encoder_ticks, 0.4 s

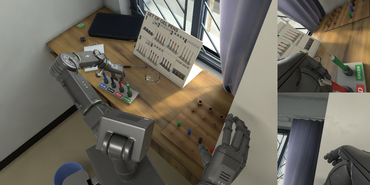R joints 54 143 14 123 -6 21 -153, 235 -120 1640, 53 74 -42, 65 -3 76, 81, tips 13 -10 103, 18 89 104, 3 90 105, -11 90 102, -24 88 86. L joints 34 111 -84 84 -8 41 78, 273 613 1008, 0 1 -100, -90 43 0, 7, tips 13 -28 104, 20 -48 106, 6 -48 105, -8 -34 52, -18 -33 48. Torso joints 843. Base. Camera 5 -276 2165, 22 53 -82, 87 -49 -8
2668,3676,2208,3450,1980,2292,304,81,13,-10,103,18,89,104,3,90,105,-11,90,102,-24,88,86,2440,3307,1093,3005,1958,2520,2939,7,13,-28,104,20,-48,106,6,-48,105,-8,-34,52,-18,-33,48,843,0,0,2048

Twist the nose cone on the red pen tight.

2671,3675,2206,3450,1980,2294,304,81,13,-10,103,18,89,104,3,90,105,-11,90,102,-24,88,86,2449,3228,1147,2863,1835,2759,2815,8,13,-27,104,20,-49,106,6,-49,105,-8,-34,53,-18,-33,47,843,0,0,2048
